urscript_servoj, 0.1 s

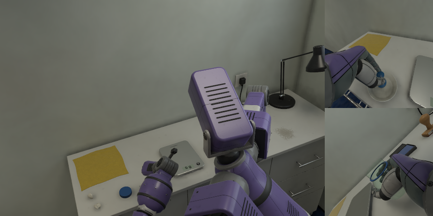R joints 23 94 -94 117 107 98 65, 246 -457 61, 94 31 -15, 31 -95 0, 30, tips 15 22 123, 20 73 124, 4 62 124, -12 68 120. L joints 81 13 -76 117 20 -86 99, 434 -144 92, 1 -47 -88, -100 -2 0, 8, tips 15 -31 124, 15 -61 125, 7 -45 63, -10 -43 56. Torso joints 416. Camera -30 694 1078, 36 -75 -56, -92 -39 -7
servoj([0.4047, 1.6389, -1.6372, 2.0467, 1.8678, 1.7065, 1.1312]) # right
rq_move(175) # right
set_thumb([0.015, 0.022, 0.123]) # right
set_index([0.020, 0.073, 0.124]) # right
set_middle([0.004, 0.062, 0.124]) # right
set_ring([-0.012, 0.068, 0.120]) # right
servoj([1.4126, 0.2333, -1.3248, 2.0446, 0.3411, -1.4969, 1.7340]) # left
rq_move(234) # left
set_thumb([0.015, -0.031, 0.124]) # left
set_index([0.015, -0.061, 0.125]) # left
set_middle([0.007, -0.045, 0.063]) # left
set_ring([-0.010, -0.043, 0.056]) # left
set_torso([0.416])

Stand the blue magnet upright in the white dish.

servoj([0.4037, 1.6371, -1.6377, 2.0479, 1.8759, 1.7072, 1.1308]) # right
rq_move(215) # right
set_thumb([0.018, 0.052, 0.115]) # right
set_index([0.020, 0.060, 0.122]) # right
set_middle([0.005, 0.053, 0.120]) # right
set_ring([-0.012, 0.063, 0.119]) # right
rq_move(255) # left
set_thumb([0.017, -0.052, 0.117]) # left
set_index([0.018, -0.042, 0.118]) # left
set_middle([0.007, -0.046, 0.063]) # left
